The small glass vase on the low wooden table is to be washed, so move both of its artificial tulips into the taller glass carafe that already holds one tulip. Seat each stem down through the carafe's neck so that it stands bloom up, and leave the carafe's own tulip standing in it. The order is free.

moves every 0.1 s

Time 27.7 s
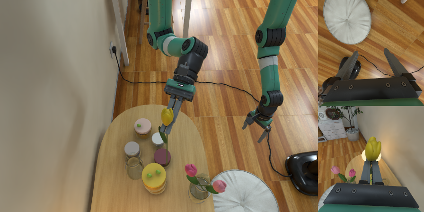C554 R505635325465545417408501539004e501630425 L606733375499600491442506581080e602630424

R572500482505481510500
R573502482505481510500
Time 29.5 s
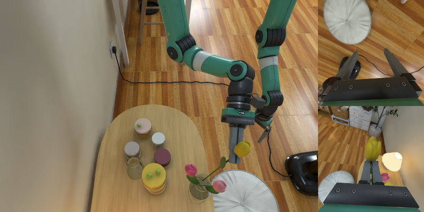C554 R549649308487549414402479502004e518626405 L606733375498600491442506581080e602630424

R491550501
R491552502
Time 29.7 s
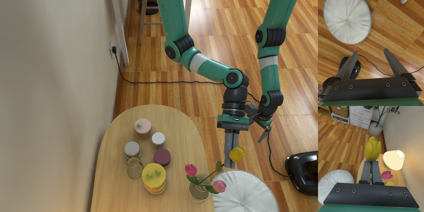C554 R548657308488550414402479502004e517627406 L606733375498600491442506581080e602630424

R491553502
R491553502
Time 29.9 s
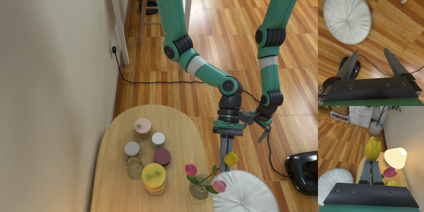C554 R546666308488550414402479502004e516627407 L606733375498600491442506581080e602630424

R491552502
R491547502
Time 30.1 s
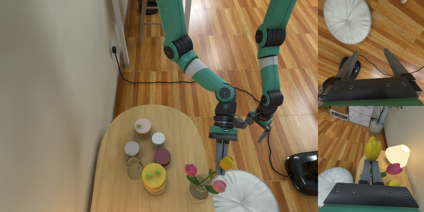C554 R545674308488549414402479502004e515627407 L606733375498600491442506581080e602630424

R493541502501500499500
R495533501
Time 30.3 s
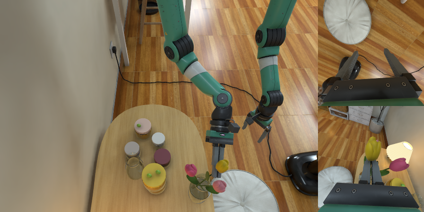C554 R543681308488550414402479502004e516627406 L606733375498600491442506581080e602630424

R496525501
R497516501
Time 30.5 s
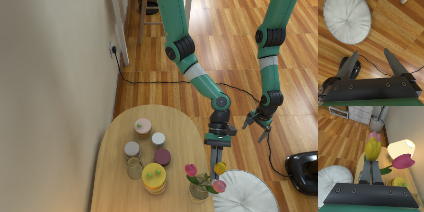C554 R543685308488550414402479502004e517626404 L606733375498600491442506581080e602630424

hold
hold
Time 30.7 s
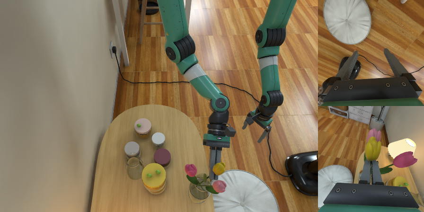C554 R542686309488550414402479502004e517626404 L606733375498600491442506581080e602630424

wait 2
R500500500500500500540
R500500500500500500540
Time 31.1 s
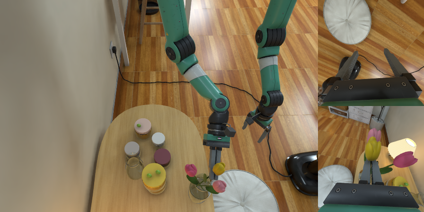C554 R542686309488550414402479502004e517626404 L606733375498600491442506581080e602630424

R500500500500500500540
R500500500500500500533
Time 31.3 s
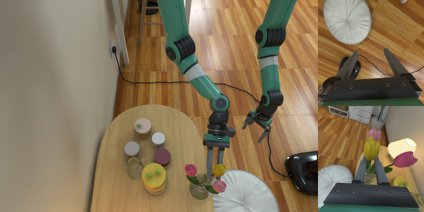C554 R542686309488550414402480502029e517626404 L606733375498600491442506581080e602630424

hold
hold
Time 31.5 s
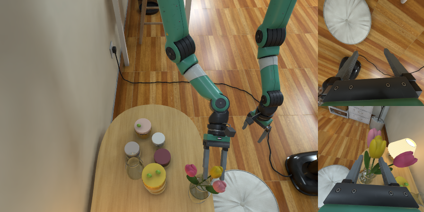C554 R542686309488550414402480502048e517626404 L606733375498600491442506581080e602630424

R501496506
R503489517
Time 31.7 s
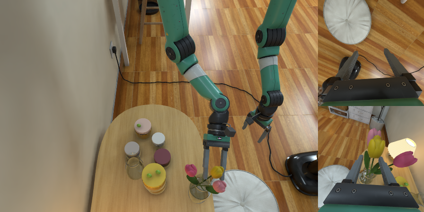C554 R543686309488550414402480502048e517626404 L606733375498600491442506581080e602630424

R505480530
R506472542
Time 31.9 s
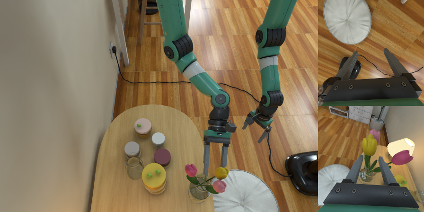C554 R543684311488550414402480502048e515628408 L606733375498600491442506581080e602630424

R506465547
R506459548
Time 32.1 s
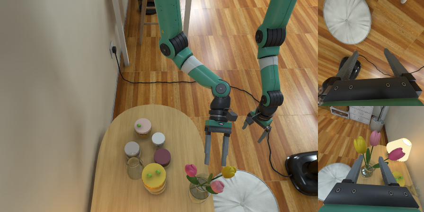C554 R544678320488550414402480502048e511629414 L606733375498600491442506581080e602630424

R506459543
R505463535
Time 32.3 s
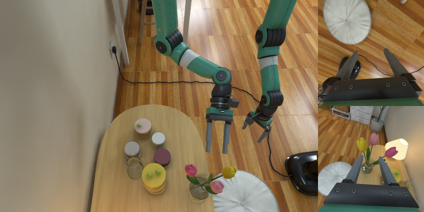C554 R545671328488550414402480501048e507630419 L606733375498600491442506581080e602630424

R503472524
R501483513
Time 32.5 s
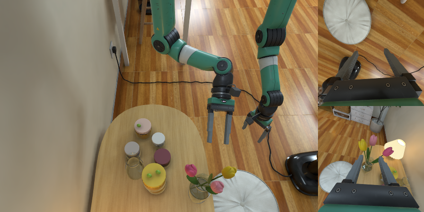C554 R546665333489551414402480501048e505630421 L606733375498600491442506581080e602630424

hold
hold
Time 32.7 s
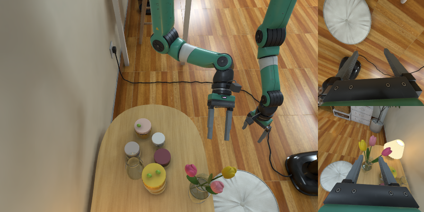C554 R546664334488551414402480501048e504630421 L606733375498600491442506581080e602630424

hold
hold
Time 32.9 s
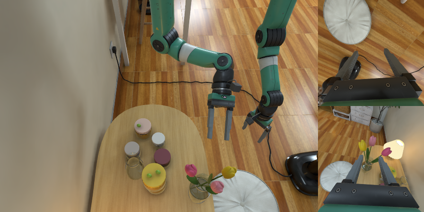C554 R546663334488550414402480501048e504630421 L606733375498600491442506581080e602630424

hold
hold
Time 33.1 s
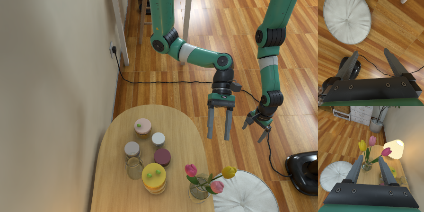C554 R546663334488550414402480502048e504630421 L606733375498600491442506581080e602630424

hold
hold
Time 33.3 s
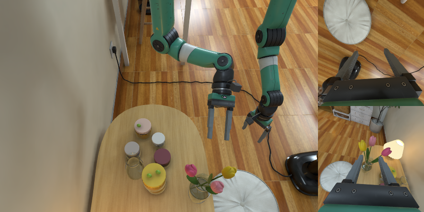C554 R546663334488550414402480502048e504630421 L606733375498600491442506581080e602630424

hold
hold
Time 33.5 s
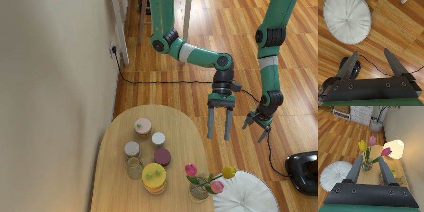C554 R546663334488550414402480502048e504630421 L606733375498600491442506581080e602630424

done
